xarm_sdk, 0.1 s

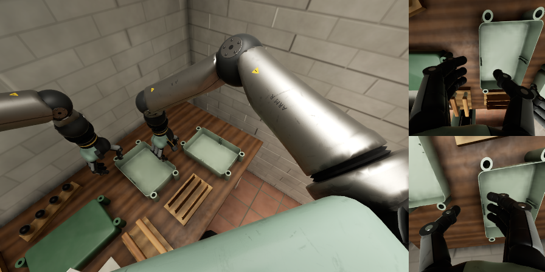R 550 32 137, -1 0 -100, -51 86 0, 51, tips 0 -41 145, 23 27 147, 0 27 147, -23 27 147. L 530 260 181, 0 0 -100, 47 -88 0, 51, tips 0 41 145, 23 -27 147, 0 -27 147, -23 -27 147. Base. Camera 129 -19 753, 59 -17 -79, -28 -96 0
right.set_servo_cartesian([550.1, 32.3, 136.5, 179.8, -0.2, -149.4])
right.set_gripper_position(343)
right.move_thumb(0.0, -41.3, 144.9)
right.move_index(23.0, 27.3, 146.5)
right.move_middle(0.0, 27.3, 146.5)
right.move_ring(-23.0, 27.3, 146.5)
left.set_servo_cartesian([529.7, 259.8, 180.8, -180.0, 0.0, 28.0])
left.set_gripper_position(341)
left.move_thumb(0.0, 41.2, 145.2)
left.move_index(23.0, -27.1, 147.0)
left.move_middle(0.0, -27.1, 147.0)
left.move_ring(-23.0, -27.1, 147.0)
base.move(0.0, 0.0, 0.0)

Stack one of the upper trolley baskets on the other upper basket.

right.set_servo_cartesian([550.4, 48.9, 108.8, 180.2, 0.1, -146.2])
right.set_gripper_position(251)
right.move_thumb(0.0, -29.8, 144.9)
right.move_index(23.0, 23.8, 146.5)
right.move_middle(0.0, 23.8, 146.5)
right.move_ring(-23.0, 23.8, 146.5)
left.set_servo_cartesian([544.1, 264.7, 134.9, -180.3, -0.3, 32.0])
left.set_gripper_position(256)
left.move_thumb(0.0, 30.7, 145.2)
left.move_index(23.0, -23.7, 147.0)
left.move_middle(0.0, -23.7, 147.0)
left.move_ring(-23.0, -23.7, 147.0)
base.move(0.1, 0.0, 0.0)
